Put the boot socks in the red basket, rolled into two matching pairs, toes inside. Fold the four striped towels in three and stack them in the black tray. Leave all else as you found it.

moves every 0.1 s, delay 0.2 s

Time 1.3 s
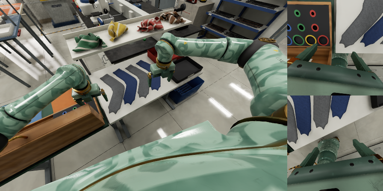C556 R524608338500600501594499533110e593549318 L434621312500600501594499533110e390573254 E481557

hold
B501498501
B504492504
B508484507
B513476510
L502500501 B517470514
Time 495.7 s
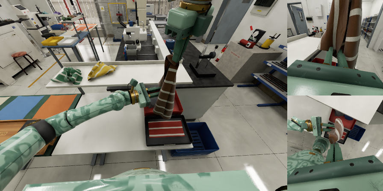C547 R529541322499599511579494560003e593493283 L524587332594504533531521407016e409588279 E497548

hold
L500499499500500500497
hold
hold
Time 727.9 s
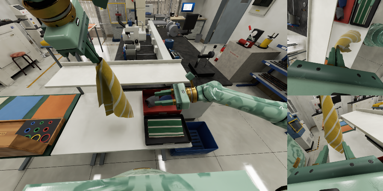C547 R514585316404527507507500600045e625565269 L463540319506590543506542410003e392500271 E497548

hold
hold
hold
hold
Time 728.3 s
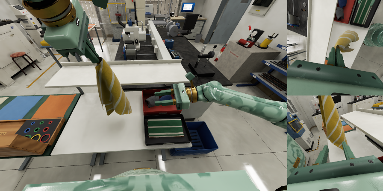C547 R514585316404527507507500600045e625565269 L463540319506590543506542410003e392500271 E497548

hold
hold
hold
hold
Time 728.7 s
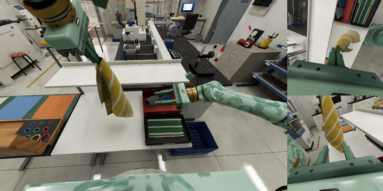C547 R514585316404527507507500600045e625565269 L463540319506590543506542410003e392500271 E497548

hold
hold
hold
hold
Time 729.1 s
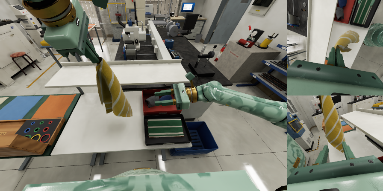C547 R514585316404527507507500600045e625565269 L463540319506590543506542410003e392500271 E497548

hold
hold
hold
hold
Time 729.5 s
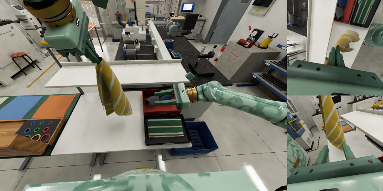C547 R514585316404527507507500600045e625565269 L463540319506590543506542410003e392500271 E497548

hold
hold
hold
hold
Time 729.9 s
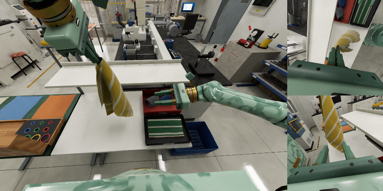C547 R514585316404527507507500600045e625565269 L463540319506590543506542410003e392500271 E497548

hold
hold
hold
hold
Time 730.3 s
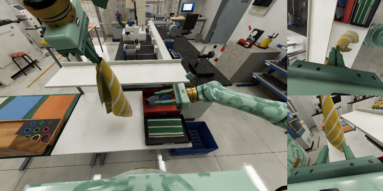C547 R514585316404527507507500600045e625565269 L463540319506590543506542410003e392500271 E497548

hold
hold
hold
hold
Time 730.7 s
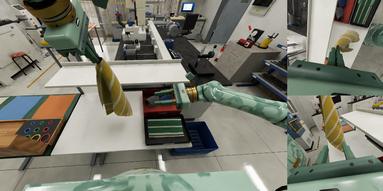C547 R514585316404527507507500600045e625565269 L463540319506590543506542410003e392500271 E497548

hold
R499500499 L499499499500499500500
R497499499e499497503 L499499500500497500500
R495499499e498497505 L499500500500494500500
R494498499 L498500501500491500500
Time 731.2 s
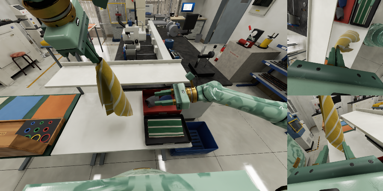C547 R514585315404527507507500600045e625564269 L463540319505590543507542410003e392499271 E497548

R493498499 L498500501500490500500
R492498499 L498500501500490500500
R492499499500499500500 L498500501500489501500
R492498499501499500497 L497499501500489501500
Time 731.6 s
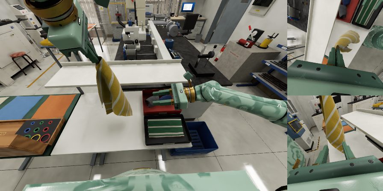C547 R512584315404527507508500600045e624564271 L462540319501590543517542411003e394497271 E497548

R492498500 L498500501500490500500
R492498499 L498500500500490500500
R492499499 L497500500500489500500
R492498499 L497499501500489500500
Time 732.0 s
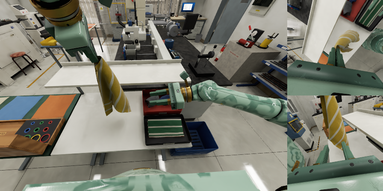C547 R508584315404526506506500600042e622564274 L461540320494590542530542414003e397494270 E497548

R492498499500500501500 L498499501501490500500
R492498499 L498500501500490500500
R492499499 L498500501500489500500
R492498499 L498500501500489500500
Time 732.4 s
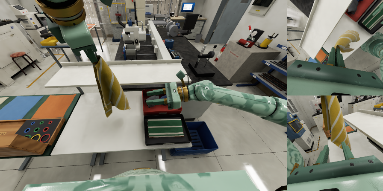C547 R505583315404526506506500600042e620564276 L460540320487590541543542420003e401490270 E497548

R492498499 L497500501500490500500
R492498499 L497500501500490500500
R492498499 L498500501500489500500
R492498499 L498500501500489500500
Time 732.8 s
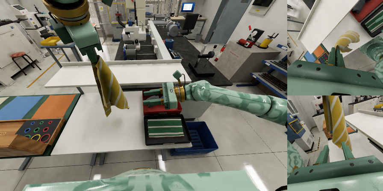C547 R501583315404526506506500600042e618564279 L459540321481590538555542428003e404488269 E497548

R492498499500499500500 L498500501500490500500
R492499499 L498499500500490500500
R492499499 L497499500501489500500
R492498499 L497500501501489500500
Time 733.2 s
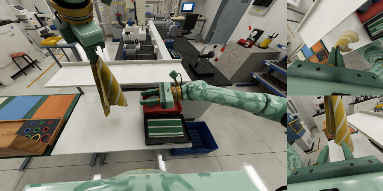C547 R498582315404526506506500600042e616564281 L458541322476591535566542437003e408485269 E497548

R493498499500500501500 L498500501500490500500
R493498499 L498500501500490500500
R492498500e495494507 L498500501500489500500
R492498499 L498500501500489500500
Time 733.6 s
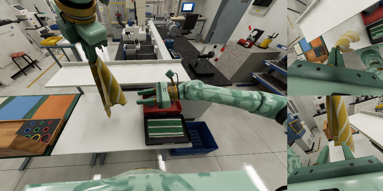C547 R494582315403525505506500600042e614564284 L457541322470590531575542449003e412483269 E497548

R492499499 L497500501500490500500
R492499499 L497500501500490500500e507499502
R492498499 L498500501500489500500e505502505
R492497499 L498500501500489500500
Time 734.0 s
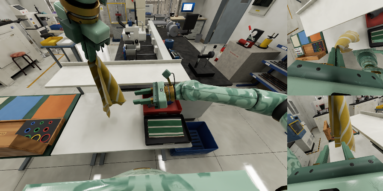C547 R491581314403525505506500600042e611562286 L456541323466590526582542461003e416481269 E497548

R492498499 L498500501500490500500
R493498499 L498499500500491501500
R495499499 L498500500500493500500e504501503
R497499499 L499500500500496500500
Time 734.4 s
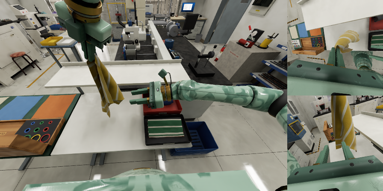C547 R487580314403525505506500600042e608559290 L455541324462590519587542476003e419481270 E497548

L499500500500498500500
hold
R500500499
hold
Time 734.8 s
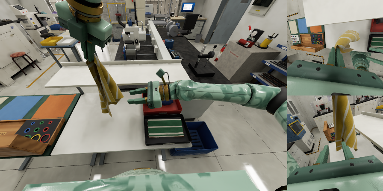C547 R486580314403525506506500600042e608559290 L455541324461590517589542481003e420481271 E497548

hold
hold
hold
hold
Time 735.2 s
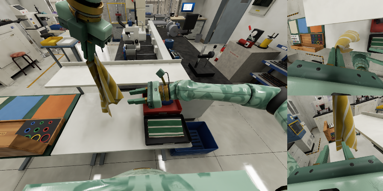C547 R486580314403525505506500600042e608559291 L455541324461590517589542481003e420481271 E497548

hold
hold
hold
hold
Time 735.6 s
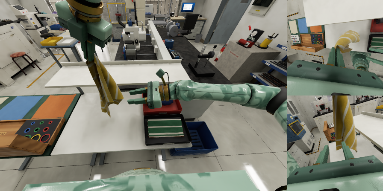C547 R486580314403525505506500600042e608559291 L455541324461590517589542481003e420481271 E497548

hold
hold
hold
hold
